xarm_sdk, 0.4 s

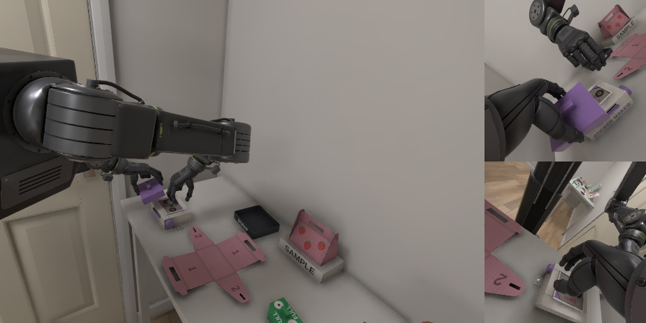R 479 -98 112, -1 0 -100, -76 65 0, 25, tips 12 20 104, 20 58 105, 5 58 105, -8 34 55, -18 33 50. L 485 39 114, 26 -23 -94, -72 60 -34, 69, tips 13 1 105, 20 -80 105, 5 -81 105, -9 -36 47, -19 -35 43. Base. Camera -204 -555 639, 85 32 -42, 39 -92 9
right.set_servo_cartesian([478.6, -98.0, 112.4, 179.7, -0.2, -130.2])
right.set_gripper_position(268)
right.move_thumb(12.4, 20.4, 104.1)
right.move_index(20.1, 58.3, 105.3)
right.move_middle(5.2, 58.5, 105.3)
right.move_ring(-8.4, 33.6, 55.5)
right.move_little(-18.1, 32.6, 50.2)
left.set_servo_cartesian([485.0, 38.9, 114.0, -159.9, -0.4, -130.0])
left.set_gripper_position(728)
left.move_thumb(13.1, 1.0, 104.5)
left.move_index(20.1, -80.5, 105.2)
left.move_middle(5.4, -80.7, 105.3)
left.move_ring(-8.9, -35.6, 47.1)
left.move_little(-18.5, -35.4, 42.8)
base.move(0.0, 0.0, 0.0)

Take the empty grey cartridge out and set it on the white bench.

right.set_servo_cartesian([478.5, -97.8, 112.5, 179.8, -0.1, -130.2])
right.set_gripper_position(270)
right.move_thumb(12.4, 20.2, 104.1)
right.move_index(20.3, 58.6, 105.4)
right.move_middle(5.2, 58.6, 105.4)
right.move_little(-18.0, 32.6, 50.3)
left.set_servo_cartesian([484.9, 39.2, 114.1, -159.9, -0.4, -130.0])
left.set_gripper_position(573)
left.move_thumb(15.1, -40.9, 98.5)
left.move_index(19.1, -57.6, 105.2)
left.move_middle(4.0, -58.9, 102.3)
left.move_ring(-8.6, -35.4, 46.9)
left.move_little(-18.2, -35.4, 42.8)
base.move(18.8, 0.6, 7.8)
